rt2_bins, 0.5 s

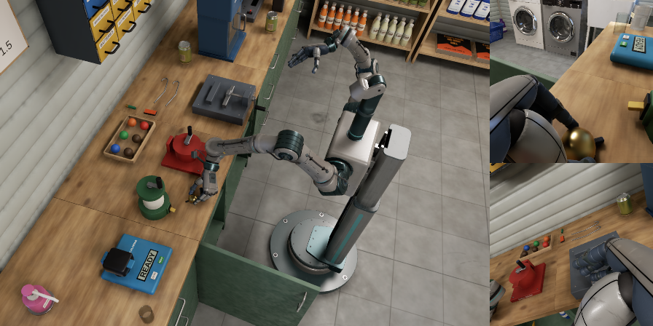R 350 -168 725, 11 88 -46, 97 -20 -15, 93, tips 15 -10 122, 21 103 119, 4 105 123, -13 105 119, -28 102 98. L 559 437 419, 43 48 -77, 73 -68 -1, 18, tips 16 -16 122, 16 -64 123, 7 -32 70, -8 -29 64, -17 -31 57. Camera 135 1165 1804, 18 -57 -80, -92 -38 7

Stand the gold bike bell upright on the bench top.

0 128 128 128 128 128 128 0 128 128 128 128 128 128 128 128 128 128 128 128 128 128 128 128 128 128 128 128 128 132 127 152 129 127 97 129 128 128 134 128 127 135 127 128 132
